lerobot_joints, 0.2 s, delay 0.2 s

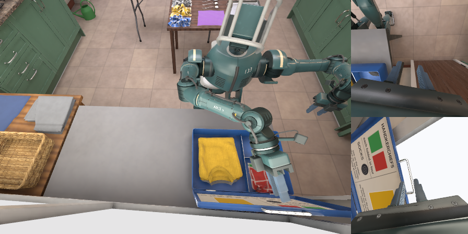R joints 117 6 -82 49 76 -56 -51, 694 17 1240, 84 33 -42, 45 0 89, 24. L joints 99 97 -71 124 -74 113 -165, 277 418 973, 1 -2 -100, 25 97 -1, 41. Torso joints 279. Base. Camera 723 -242 1725, -46 -7 -89, -7 100 -5
{"right_j1.pos": 117.1, "right_j2.pos": 5.9, "right_j3.pos": -82.4, "right_j4.pos": 49.1, "right_j5.pos": 75.7, "right_j6.pos": -56.3, "right_j7.pos": -50.9, "right_grip.pos": 21, "left_j1.pos": 98.6, "left_j2.pos": 97.4, "left_j3.pos": -70.8, "left_j4.pos": 123.8, "left_j5.pos": -74.1, "left_j6.pos": 112.6, "left_j7.pos": -165.0, "left_grip.pos": 37, "t1.pos": 278.5, "forward.pos": 0.0, "left.pos": 0.0, "turn_left.pos": 0.0}

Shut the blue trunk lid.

{"right_j1.pos": 116.4, "right_j2.pos": 4.1, "right_j3.pos": -82.2, "right_j4.pos": 45.7, "right_j5.pos": 75.9, "right_j6.pos": -55.4, "right_j7.pos": -52.8, "right_grip.pos": 21, "left_j1.pos": 98.6, "left_j2.pos": 97.4, "left_j3.pos": -70.8, "left_j4.pos": 123.8, "left_j5.pos": -74.1, "left_j6.pos": 112.6, "left_j7.pos": -165.0, "left_grip.pos": 37, "t1.pos": 278.5, "forward.pos": 0.0, "left.pos": 0.1, "turn_left.pos": 0.0}
